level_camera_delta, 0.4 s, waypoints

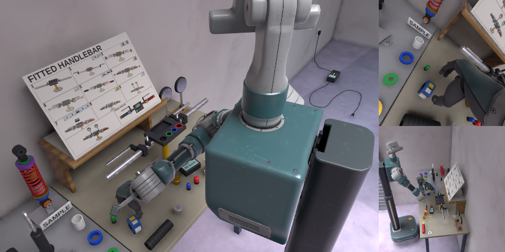R -217 832 623, 1 100 4, -72 -2 69, 61, tips 15 9 124, 24 85 126, 6 85 125, -10 40 66, -21 39 60. Base. Camera 924, -2 62 78, 100 3 0

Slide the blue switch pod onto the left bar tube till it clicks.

R499513484495518502499t500500500i500500500m500500500r500500500l500500500 B500500500
